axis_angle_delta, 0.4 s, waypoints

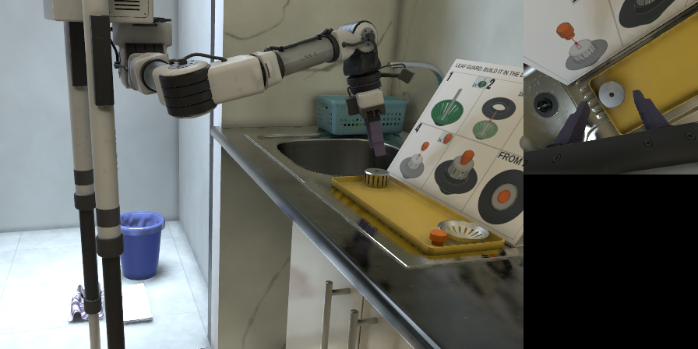R 630 -388 946, 23 -13 -96, -48 -88 1, 66. Base. Camera -88 -1278 1196, 43 86 -28, 90 -44 4

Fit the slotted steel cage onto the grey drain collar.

position: 0.4 0.0 -5.7
base: 0.0 0.0 0.0
